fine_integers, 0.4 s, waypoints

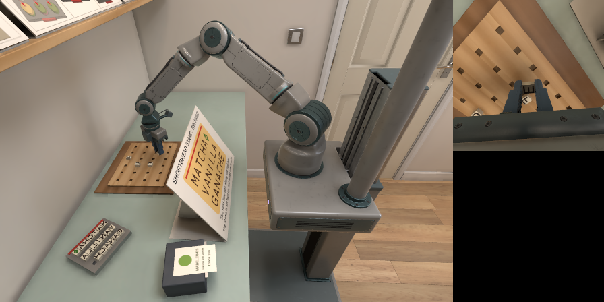R 617 -150 73, -1 0 -100, -82 57 1, 19. Base. Camera 265 620 710, 6 -77 -64, -100 -5 -3
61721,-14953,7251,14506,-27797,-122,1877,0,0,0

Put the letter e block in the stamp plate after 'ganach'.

63124,-3862,8251,4952,-30958,-186,892,70,1,-7
